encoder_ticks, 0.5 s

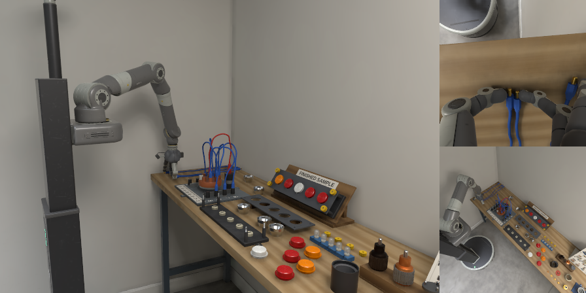R joints -26 67 8 87 -21 28 -43, 555 320 -6, 2 4 -100, 21 98 5, 21, tips 0 -23 158, 30 124 157, 0 21 160, -30 124 157. Torso joints 977. Base. Camera -228 -1531 558, 51 84 -18, 86 -51 1
1749,2813,2138,3041,1809,2366,1557,21,0,-23,158,30,124,157,0,21,160,-30,124,157,977,0,0,2048

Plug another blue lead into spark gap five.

1768,2839,2144,2991,1800,2394,1528,19,0,-23,157,30,124,157,0,19,159,-30,124,157,977,0,0,2048
